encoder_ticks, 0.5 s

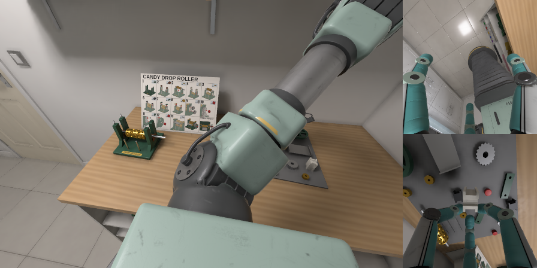R joints 46 145 -124 93 -47 46 38, -197 -648 117, 0 0 -100, 78 62 0, 19, tips 0 -21 146, 18 11 146, -9 5 142. L joints 129 10 -94 75 -100 128 -69, 452 11 433, 0 0 -100, 0 -100 0, 142, tips 0 82 147, 71 -41 147, -71 -41 147. Torso joints 402. Base. Head -80 42. Camera 37 -86 583, 13 -73 -67, -98 -18 0
2570,3694,635,3108,1512,2574,2483,19,0,-21,146,18,11,146,-9,5,142,3513,2165,979,2901,916,3509,1269,142,0,82,147,71,-41,147,-71,-41,147,402,0,0,2048,1139,2526

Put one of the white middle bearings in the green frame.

2478,3710,743,3211,1498,2550,2492,4,0,-14,143,12,2,143,-9,5,142,3513,2165,978,2899,916,3509,1267,142,0,82,147,71,-41,147,-71,-41,147,402,0,0,2048,1140,2527
